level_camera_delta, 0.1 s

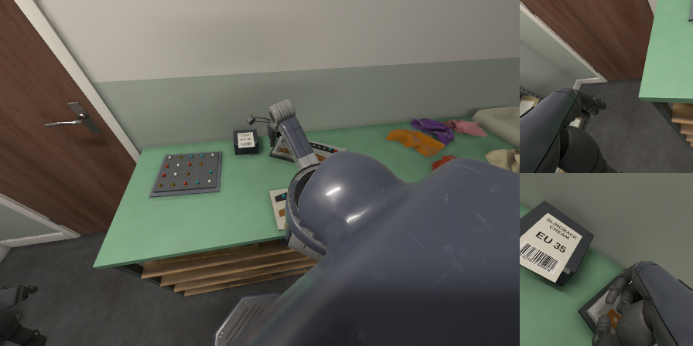R 52 491 621, 1 100 0, -3 0 100, 7, tips 18 31 106, 18 62 108, 7 43 74, -10 40 67, -21 39 59. L -454 448 18, 0 100 0, 76 0 -65, 96, tips 15 12 123, 21 -106 124, 4 -106 125, -13 -107 122, -28 -104 102. Base. Head -50 48. Camera 598, 0 75 67, 100 0 0

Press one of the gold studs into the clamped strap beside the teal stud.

R449500492500492500499t500499500i499501500m500500500l500500500 L500500500500500500500 B500500500 E501500
